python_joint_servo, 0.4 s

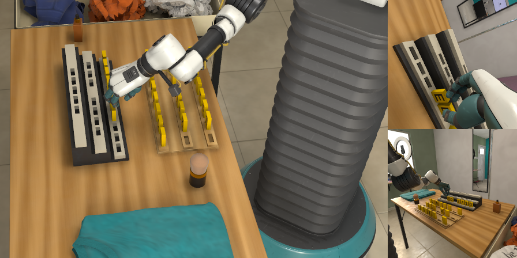R joints 9 19 75 -20 -63 29, 442 -486 88, -21 -35 -91, 86 -52 0, 20, tips 15 29 125, 23 64 125, 7 64 125, -10 40 64, -21 39 58. Torso joints 448. Base. Camera 1541 267 1322, -64 -30 -71, -48 87 6
arm.servo_j([0.159, 0.336, 1.317, -0.347, -1.101, 0.515])
arm.gripper.move(0.020)
arm.move_thumb(0.015, 0.029, 0.125)
arm.move_index(0.023, 0.064, 0.125)
arm.move_middle(0.007, 0.064, 0.125)
arm.move_ring(-0.010, 0.040, 0.064)
arm.move_little(-0.021, 0.039, 0.058)
torso.move(0.448)
base.move(0.000, 0.000, 0.000)

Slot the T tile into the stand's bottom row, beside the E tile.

arm.servo_j([-0.221, 0.566, 1.726, 0.242, -0.814, -0.067])
arm.gripper.move(0.021)
arm.move_ring(-0.010, 0.040, 0.066)
arm.move_little(-0.021, 0.039, 0.059)
